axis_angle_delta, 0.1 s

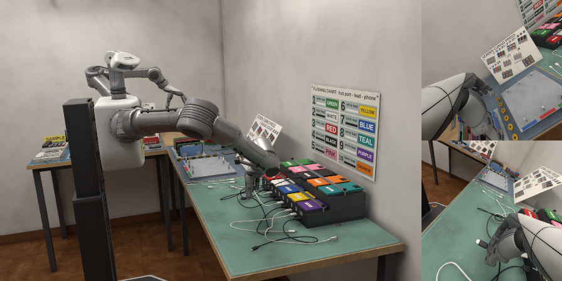R 505 -330 80, -16 -9 -98, 22 97 -12, 0, tips 19 44 123, 19 58 124, 7 48 69, -11 46 61. L 357 447 333, 0 0 -100, -100 0 0, 104, tips 9 10 133, 25 -112 135, 6 -113 135, -11 -113 131. Base. Camera 86 -1536 633, 22 95 -24, 97 -24 -5

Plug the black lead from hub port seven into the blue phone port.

right position: 0.8 0.7 0.1; rotation: 0.01 0.03 1.00 22.0; thumb: 0.1 0.8 -0.4; index: 0.1 -0.7 -0.4; middle: 0.0 0.0 0.0; ring: 0.0 0.0 -0.1
left position: 0.0 0.1 0.0; rotation: -0.30 -0.95 0.03 0.1
base: 0.0 0.0 0.0
